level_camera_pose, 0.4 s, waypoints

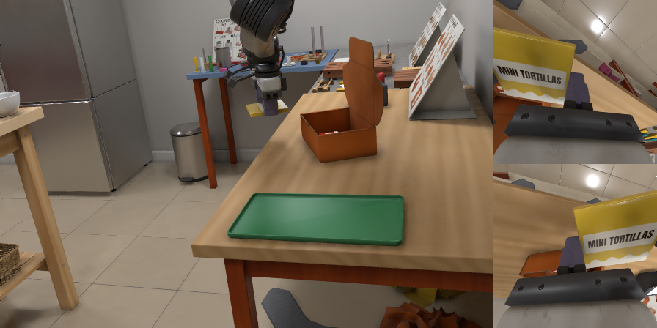R 27 355 1354, -2 100 6, -12 -6 99, 0. L 9 353 1482, 0 100 -7, -12 7 99, 0. Base. Camera 469, -4 35 94, 99 12 0
R507589588498600506488494599000 L502588620500600493488507599000 B500500500

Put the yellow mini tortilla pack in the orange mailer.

R507588589498600507488493599000 L502588620500600492488508599000 B501506496
